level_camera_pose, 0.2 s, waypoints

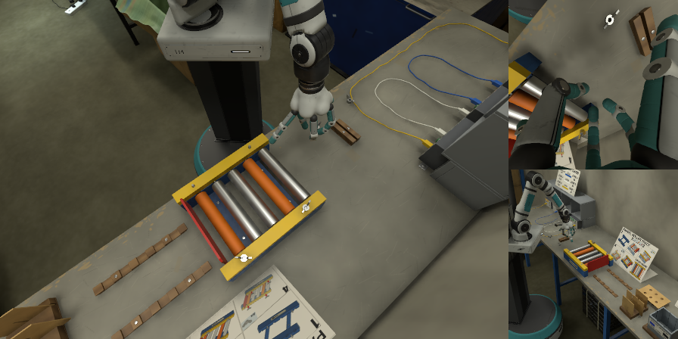R 127 572 402, 13 98 -14, 58 -19 -79, 32, tips 0 -24 147, 113 -37 129, 14 20 146, -14 20 146, -113 -37 129. Camera 721, -6 90 44, 100 7 0
R532643351513598486558481421032t500500500i500500500m500500500r500500500l500500500

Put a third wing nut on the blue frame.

R537644362505600495559493420032i499500501l501500500
